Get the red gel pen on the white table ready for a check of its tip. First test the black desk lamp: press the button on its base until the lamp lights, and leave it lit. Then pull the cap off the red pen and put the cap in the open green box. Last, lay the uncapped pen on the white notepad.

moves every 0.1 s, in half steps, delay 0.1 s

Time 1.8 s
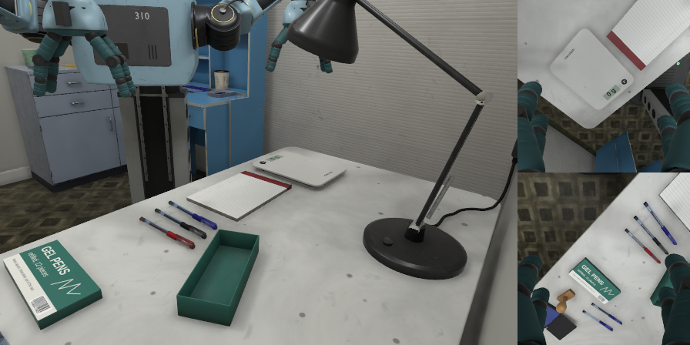C522 R430520390500600500600500510112t519434631i519566631m481566631r481434631e359475419 L524513450500600500400500491112t519566631i519434631m481434631r481566631e524455527

R498498501 L498498501
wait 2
R497500503
L497498503
hold
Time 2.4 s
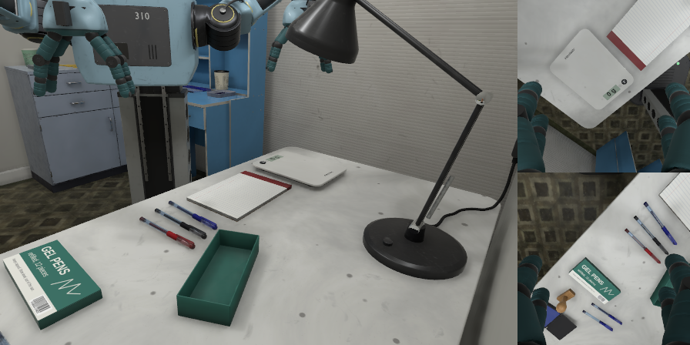C522 R430520390500600500600500510112t519434631i519566631m481566631r481434631e359475419 L524513450500600500400500491112t519566631i519434631m481434631r481566631e524455526

hold
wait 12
R498504501 L498504501
R498518501e502518499 L498518501e501518497
R498536501e502538499 L497536503e502536499
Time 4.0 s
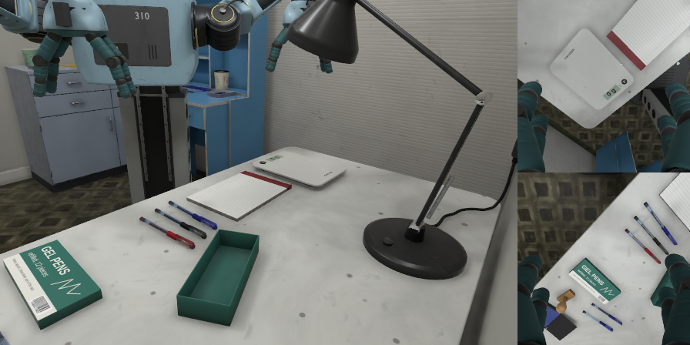C522 R430521390500600500600500510112t519434631i519566631m481566631r481434631e359475419 L524514450500600500400500491112t519566631i519434631m481434631r481566631e524455527

R496552502e500552500 L497554503e502548499
R496556502e499554498 L499556503e502552499
R497556503e500554500 L498556501e501552497
R499554503e502554499 L496552502e501554497
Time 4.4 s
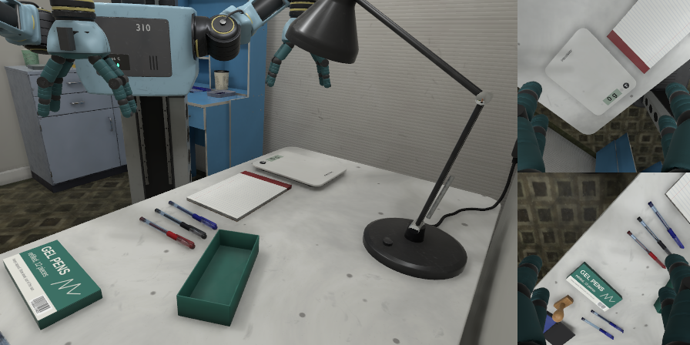C522 R430530390500600500600500510112t519434631i519566631m481566631r481434631e359483418 L524523450500600500400500490112t519566631i519434631m481434631r481566631e524462527

R499546503e503552501 L496546502e499552498
R498534501e503542501 L496534502e500548500
hold
hold
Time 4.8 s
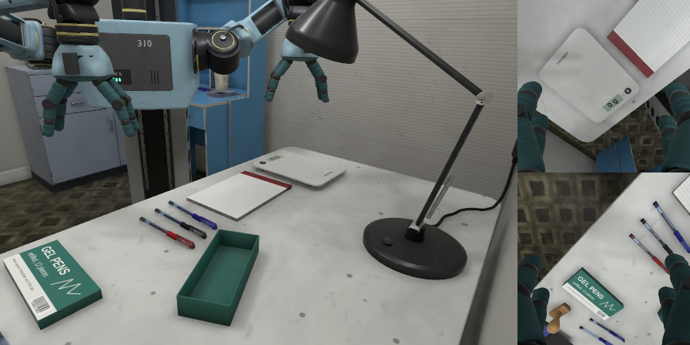C522 R430537390500600500600500510112t519434631i519566631m481566631r481434631e359492418 L524531450500600500400500491112t519566631i519434631m481434631r481566631e524471527

L499500503
hold
hold
L513518505494498496500e505516511
L529538507489494494500e508532523
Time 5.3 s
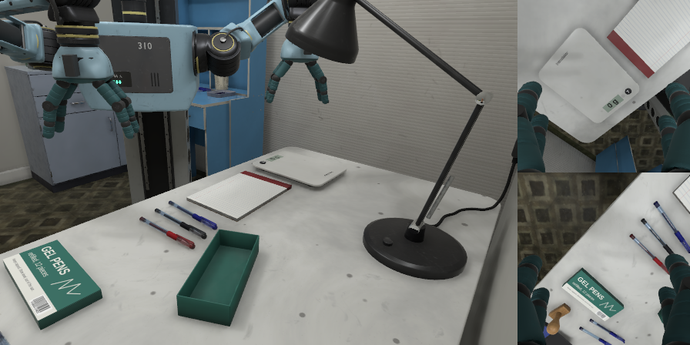C522 R430538390500600500600500510112t519434631i519566631m481566631r481434631e359493419 L524531450500600500400500491112t519566631i519434631m481434631r481566631e524473527

L549564502481490491500
L566580495476488487500
L575586482474486486500
L578584469471486484500
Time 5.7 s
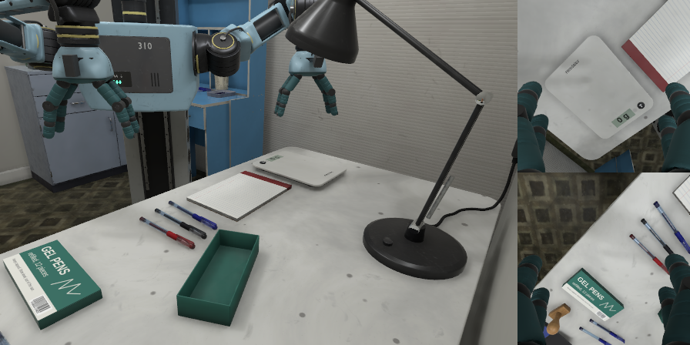C522 R430538390500600500600500510112t519434631i519566631m481566631r481434631e359493419 L532541450504600491401503485112t519566631i519434631m481434631r481566631e525478531

L577578452470486483500
L576570440470486483500
L574562425470484483500
L570552416470484483500
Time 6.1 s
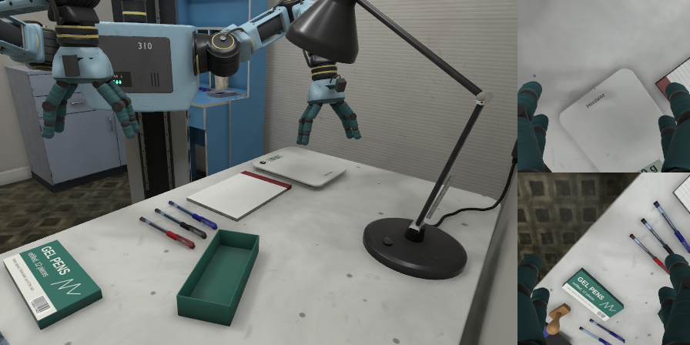C522 R430538390500600500600500510112t519434631i519566631m481566631r481434631e359493419 L546555442514596476403508476112t519566631i519434631m481434631r481566631e528480528

L563544406468486483500
L558534399468486483500
L553526393468486483500
L548518388468486483500
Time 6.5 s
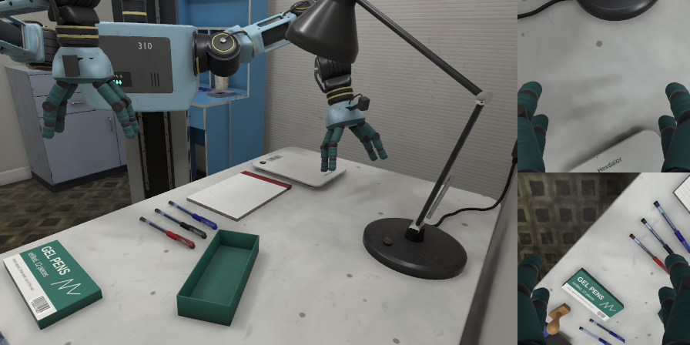C522 R430538390500600500600500510112t519434631i519566631m481566631r481434631e359493419 L558563426525589462407511466112t519566631i519434631m481434631r481566631e536486518

L544512384468484483500
L539506382468484483500
L534502380468484483500
L530498381468486483500
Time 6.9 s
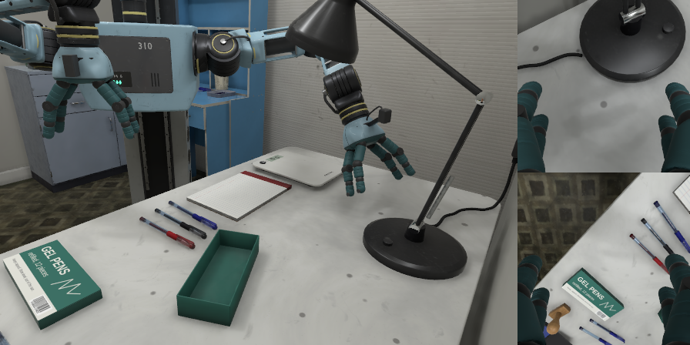C522 R430538390500600500600500510112t519434631i519566631m481566631r481434631e359493419 L566566405536579451411512456112t519566631i519434631m481434631r481566631e542499506

L523498391471486484500
L518496404475488487500
L512500424480490489500
L507504447485492491500
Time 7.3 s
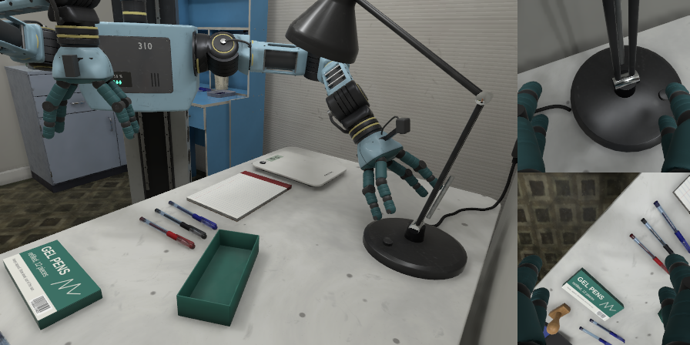C522 R430538390500600500600500510112t519434631i519566631m481566631r481434631e359493419 L572566386546568442416511447112t519566631i519434631m481434631r481566631e544515493

L504504470
L501500487494498496500
hold
hold
